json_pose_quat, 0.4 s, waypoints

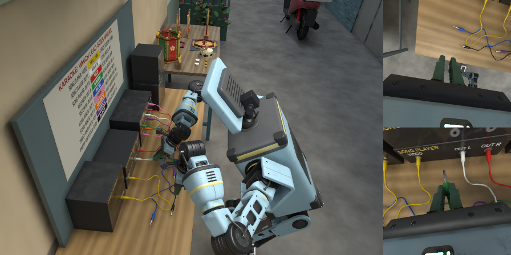R 562 -36 873, 61 11 -79, 18 -98 -1, 13. L 405 326 1058, 23 0 -97, 1 -100 0, 12. Base. Camera 311 1086 1934, 5 -80 -60, -99 -10 4
{"right": {"position": [0.562, -0.036, 0.873], "rotation": [0.032, -0.942, -0.082, -0.325], "gripper": 0.013}, "left": {"position": [0.405, 0.326, 1.058], "rotation": [0.000, -0.993, -0.003, -0.118], "gripper": 0.012}, "base": [0.000, 0.000, 0.000]}

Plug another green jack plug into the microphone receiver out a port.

{"right": {"position": [0.597, -0.041, 0.887], "rotation": [0.003, -0.946, -0.006, -0.325], "gripper": 0.000}, "left": {"position": [0.406, 0.326, 1.058]}}
